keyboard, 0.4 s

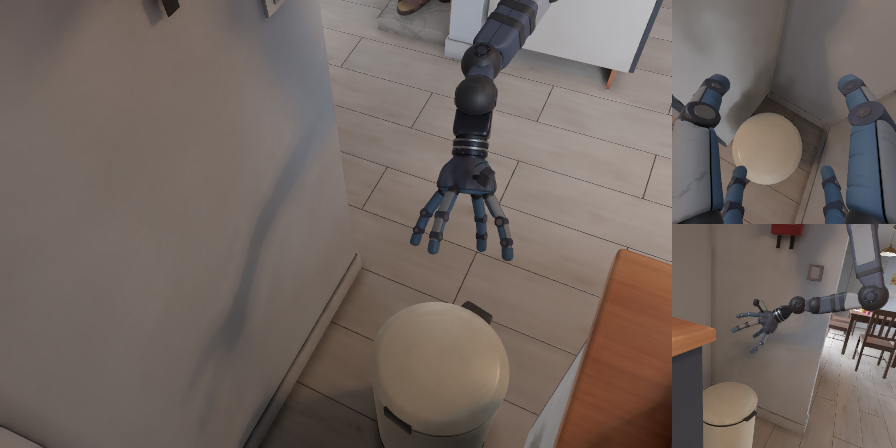R 125 844 530, -16 60 -78, -81 37 46, 150, tips 0 -86 147, 86 0 147, 0 86 147, -86 0 146. Base. Camera 1682, -8 82 57, 99 10 0

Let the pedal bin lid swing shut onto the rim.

esc
